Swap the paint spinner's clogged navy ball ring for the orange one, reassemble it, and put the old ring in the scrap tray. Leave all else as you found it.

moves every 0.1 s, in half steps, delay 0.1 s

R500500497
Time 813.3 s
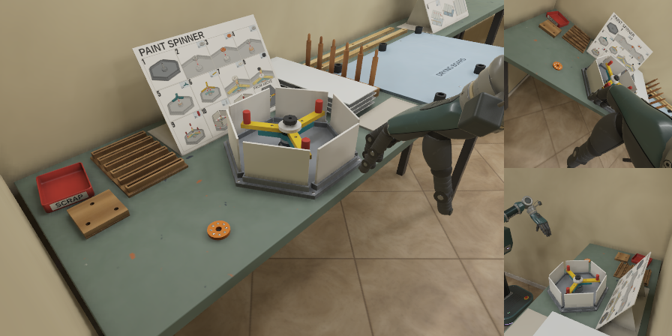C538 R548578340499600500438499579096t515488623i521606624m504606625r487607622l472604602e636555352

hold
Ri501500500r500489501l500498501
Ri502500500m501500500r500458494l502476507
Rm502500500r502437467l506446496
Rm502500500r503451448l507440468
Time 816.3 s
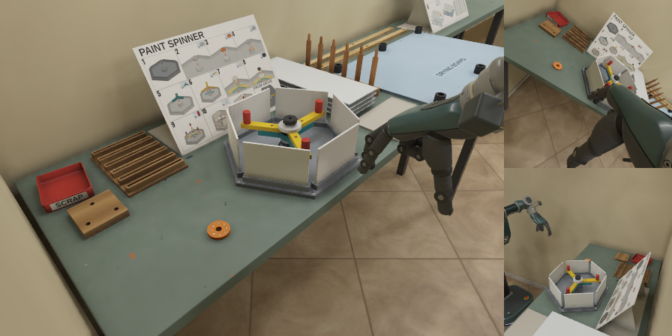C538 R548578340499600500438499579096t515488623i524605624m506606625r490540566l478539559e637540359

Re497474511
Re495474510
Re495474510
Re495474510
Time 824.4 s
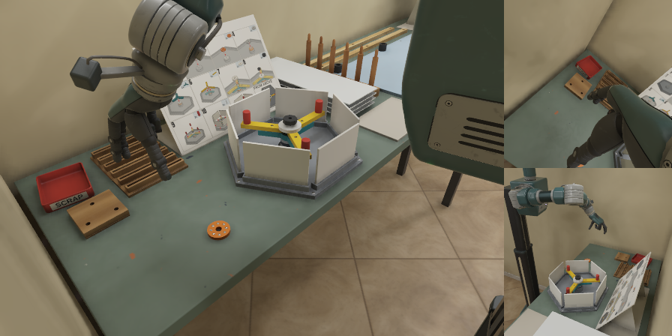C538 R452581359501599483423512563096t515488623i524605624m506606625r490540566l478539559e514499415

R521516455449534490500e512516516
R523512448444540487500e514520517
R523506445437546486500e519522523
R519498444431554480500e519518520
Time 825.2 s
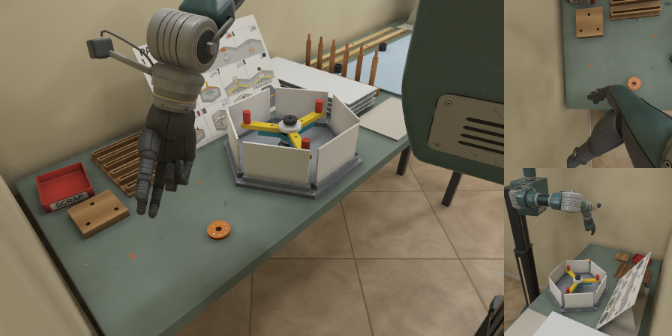C538 R459581337482551416479581554096t515488623i524605624m506606625r490540566l478539559e521506422

R485458476414582455500e530528526
R479460490409586451500e529520522
R466456508407590445500e533522524
R461462526404590439500e536536524
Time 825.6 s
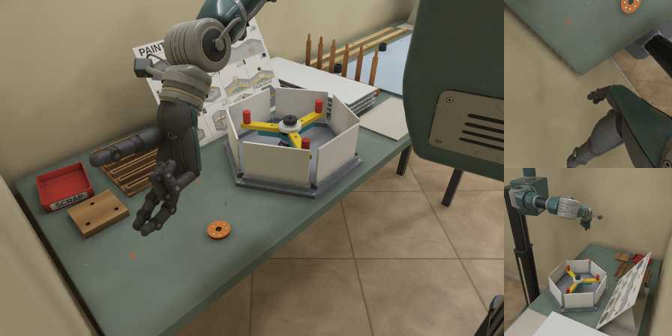C538 R454571332441510420524597495096t515488623i524605624m506606625r490540566l478539559e526511427

R459466547400592438500
R460478565396594436500
R462488582393594436500e543536522
R468504600390596439500e545536521
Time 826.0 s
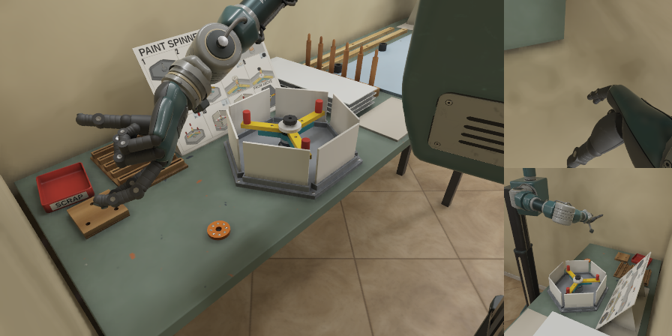C538 R444564343405505471528549418096t515488623i524605624m506606625r490540566l478539559e534516432

R476518614388596443500e546534520
R489534626390598447500e552536520
R505548633390602453500e550530518
R523558638392606459500e548524515
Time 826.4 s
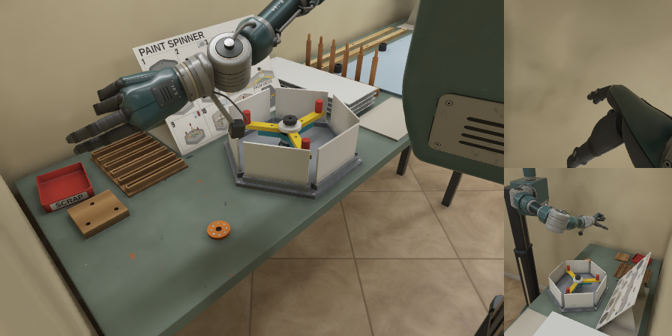C538 R439569369412544519467473410096t515488623i524605624m506606625r490540566l478539559e543523436

R540564638398608467500e546518514
R557570639404612475500e544516511
R574570636411616479500e544510511
R588566631421618484500e542508510
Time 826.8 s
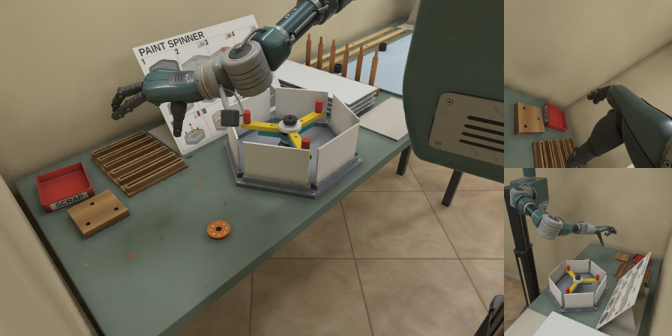C538 R448584399447581526415447493096t515488623i524605624m506606625r490540566l478539559e553527439

R600556620434618488500e538504508
R605544605445614491500e531498507
R604528589456608492500e528494506
R600516573465600492500e525490506
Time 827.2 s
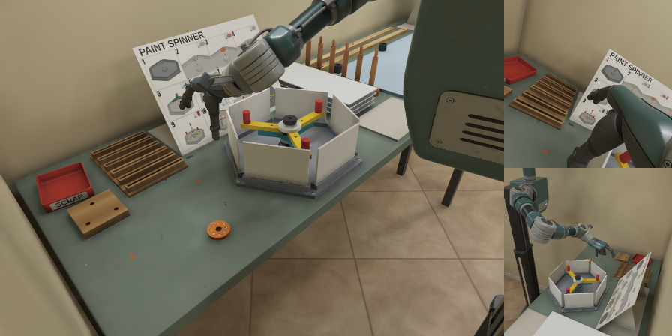C538 R469597424471595513445472579096t515488623i524605624m506606625r490540566l478539559e561528441

R593504558472592494500e521488505
R585494543478584494500e518486505
R577486532482578492500e515486505
R570482522486570491500e511488503
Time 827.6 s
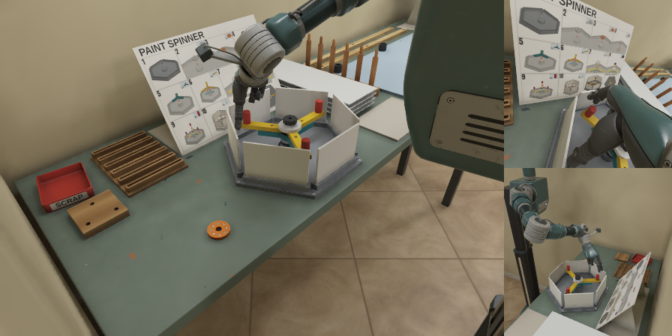C538 R490599437482598507507494600096t515488623i524605624m506606625r490540566l478539559e567526442

R565480513489562491500e511486503
R559478507489556491500e514488503
R551476501492550491500e511488503
R544474497493542490500
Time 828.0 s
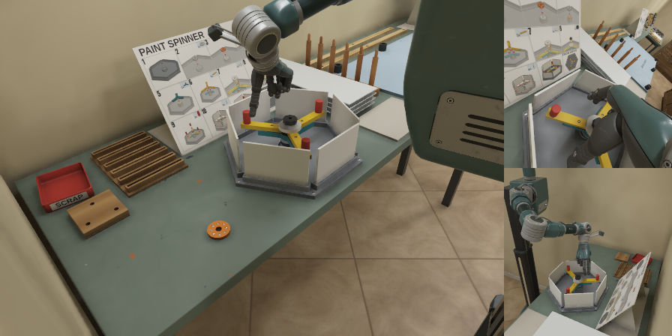C538 R505596441490599504551502586096t515488623i524605624m506606625r490540566l478539559e570523443

R538476494495536491500
R534480495495532491500
R528484495496526493500
R521486494497520494500
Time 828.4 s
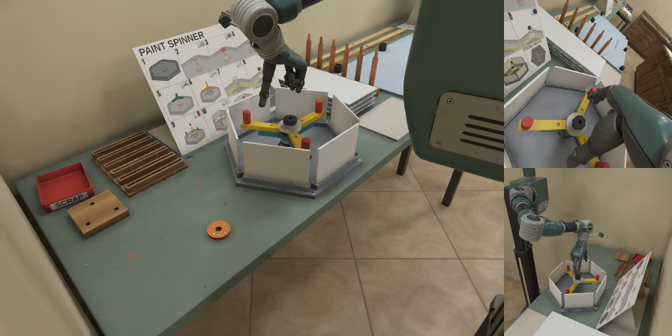C538 R512591441495600502571502571096t515488623i524605624m506606625r490540566l478539559e572522443

R516488493499514496500
R511492495499508496500e504492502
R504496496499504499500
hold
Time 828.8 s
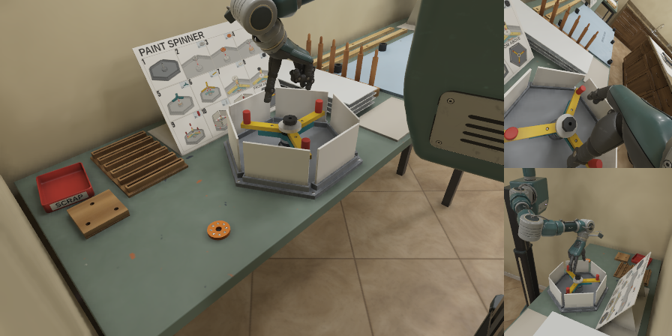C538 R517589440500600500580500560096t515488623i524605624m506606625r490540566l478539559e573521443

R500498497
hold
hold
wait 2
R497498494
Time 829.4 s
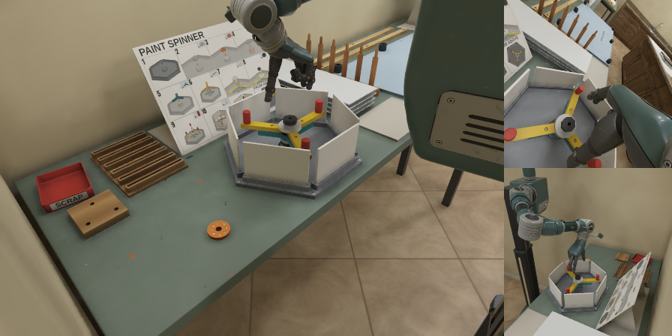C538 R517589440500600500580500560096t515488623i524605624m506606625r490540566l478539559e573521443

hold
hold
R502498496
hold
R501500499t500503501i500494501m500497500
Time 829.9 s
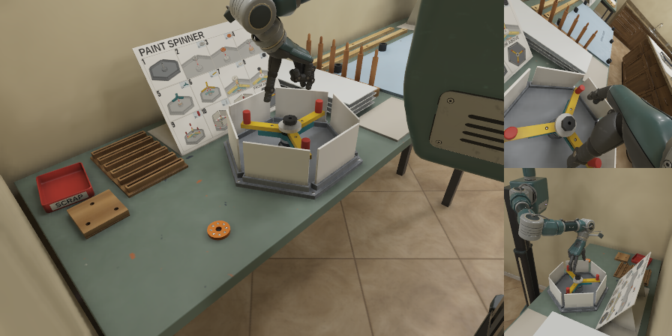C538 R517588439500600500580500560096t515488623i524605624m506606625r490540566l478539559e572521443

R503514503t500508501i500489501m500492500
R505530506t500512501i500486500m500488500
R505540509t500512500i500488500m500488500
R507542510t500511500i500488500m500488500
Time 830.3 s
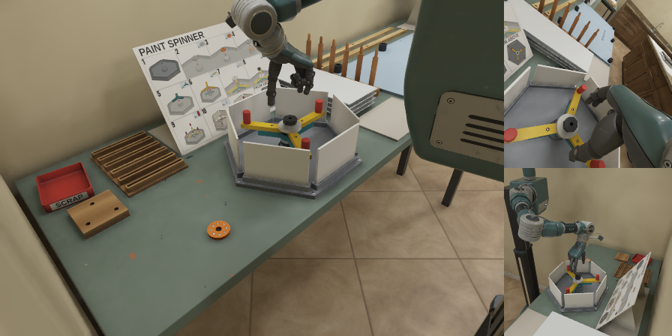C538 R517592441500600500580500560081t515498624i524591625m506596625r490540566l478539559e573522443

R505542509t500512500i500487500m500488500
R507540507t500514500i500489500m500488500
R504534504t500511500i500495500m500489500
R503528500t500503500i500497500m500495500
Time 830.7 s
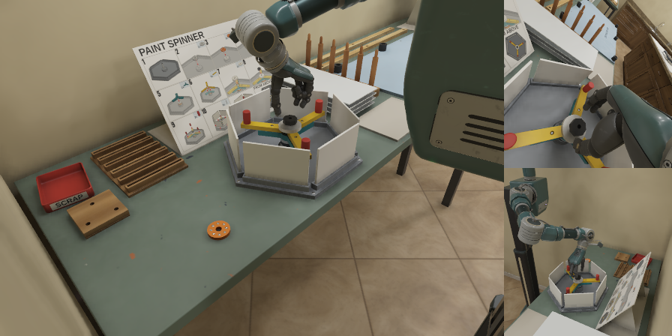C538 R519601443500600500580500560050t515514624i524577625m506581625r490540566l478539559e573525443

R500522497t500502500i500499500m500496500
R500518497t500503500i500497500e494500500
R500516497t501514498i499493499m500493498r500501498l501501498
R500512497t500502500i500499500m500499500r500501500l501500500
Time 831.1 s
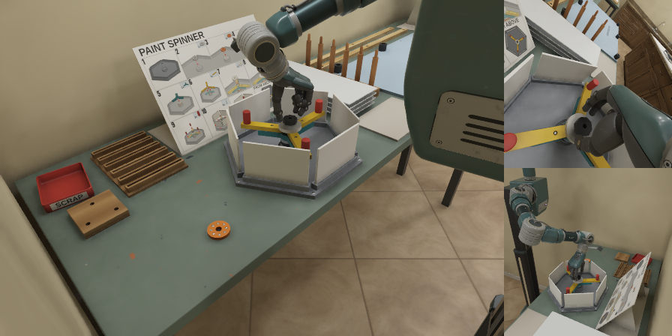C538 R519606444500600500580500560041t515518624i524574625m506575625r490540566l478539559e572527443

R500508497t500497500i500503500m500502500r500500501
Rl500500501
hold
hold
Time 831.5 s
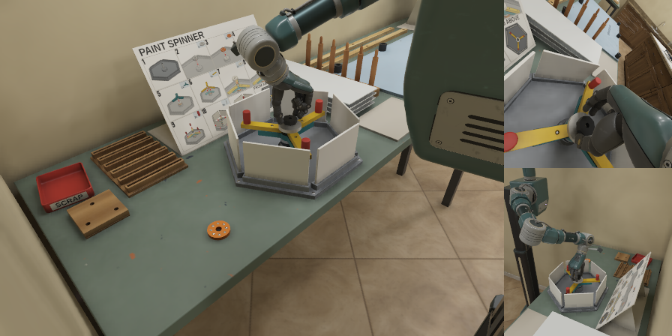C538 R519608444500600500580500560042t515518624i523575625m506575625r490540566l479539559e571528442

Rt500503500i500498500m500498500
R500498494t500505500i500496500m500496500
Ri500496500m500496500
R500498494500498500500t500504500i500496500m500496500
R502498496500496500500t500503500i500496500m500496500
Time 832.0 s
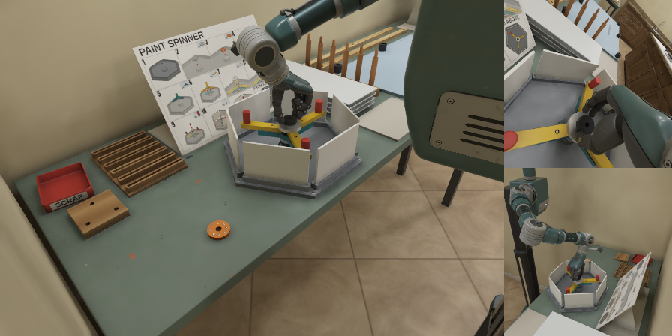C538 R519608443500600500580500560034t516522624i523571625m506571625r490540566l479539559e571528442

R502498496500494500500t499498500i500496500m500496500
R502498496500492500500i500496500m500496500
R502500496500490500500i500496500m500501500
R500500494500482500500i500496500
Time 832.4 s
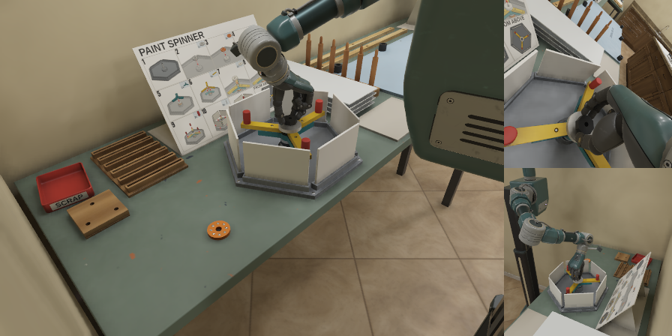C538 R519608443500600500577500564031t515521624i523566625m506568625r490540566l479539559e572527442

R500498494500474500500t500501500i500501500m501500500
R500498494501464501500t501511499i500496499m500494499r500500498l500500499
R499498496501452501500t501518496i499492497m500491497r500500497l500500497
R500498497501428501500t501518496i499490497m499491497r500500497l501500497
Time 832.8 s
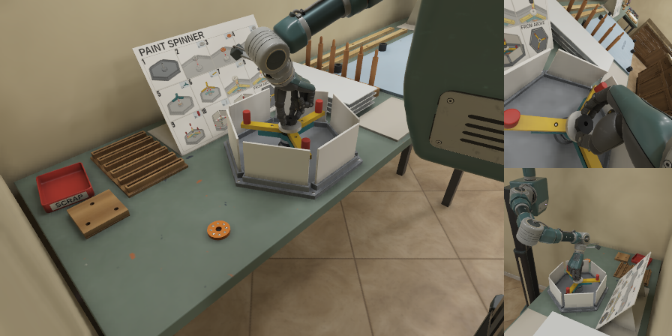C538 R519608443500600500562500578029t516523624i524566625m506568625r490540565l479539559e574527443

R499498499501404501500t499520494i498488496m500490496r500500497e559474502
R499498499501392501500t496523493i498486496r500500497l501501498
R497496497501388501500t494526491i498484495m500490496r500500497l500500498
R497496497501388501500t493530489i498483494m500488495r500500497l500500498
